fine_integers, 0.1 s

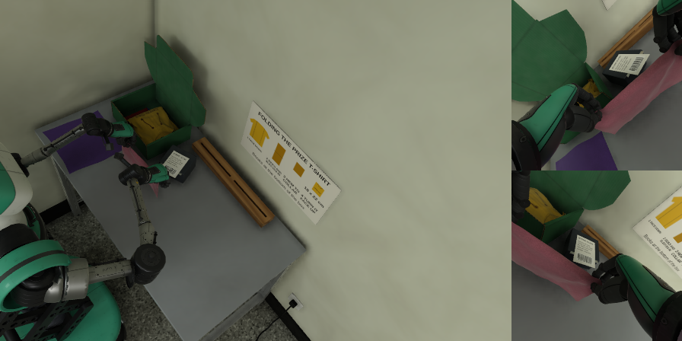R 540 7 126, 8 0 -100, 99 7 8, 0, tips 17 46 121, 24 57 125, 3 53 124, -13 50 122, -28 52 109. L 534 208 135, 7 1 -100, -99 11 -7, 0, tips 16 -48 121, 21 -59 126, 4 -56 124, -13 -53 122, -27 -54 109. Base. Camera 78 -694 1534, 48 30 -82, 74 -64 19
54010,723,12576,21078,22498,863,0,1693,4619,12147,2414,5728,12523,345,5262,12419,-1269,4997,12158,-2786,5189,10913,53437,20832,13477,-20538,22954,-656,0,1633,-4827,12100,2089,-5948,12598,443,-5589,12385,-1250,-5252,12186,-2714,-5398,10940,0,0,0

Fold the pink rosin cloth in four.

54392,644,12766,21102,22500,962,0,1921,6975,10854,2019,3969,11761,438,4522,12037,-1269,5036,12159,-2783,5230,10913,53834,20833,13695,-20504,22914,-733,0,1896,-6985,10920,1975,-3916,11754,455,-5034,12174,-1252,-5329,12187,-2717,-5392,10941,-17,-11,1
